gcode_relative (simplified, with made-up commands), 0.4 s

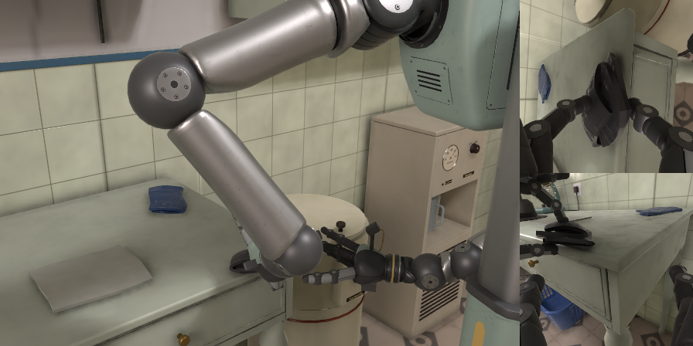R 225 237 840, 56 83 -1, 83 -56 0, 126, tips 0 -76 144, 23 102 130, 0 74 147, -23 103 129. L 210 361 876, 83 -18 -52, -55 -16 -82, 33, tips 0 28 145, 23 -100 132, 0 -22 147, -23 -102 129. Camera -634 701 1393, 87 -34 -34, -37 -93 0

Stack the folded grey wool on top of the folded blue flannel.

T2 G91 G1 X-2.1 Y0.0 Z-1.0 A0.0 B0.0 C0.0 S7.2
T2 M100 (thumb) 0.0 -6.1 0.0
T2 M100 (middle) 0.0 5.4 0.1
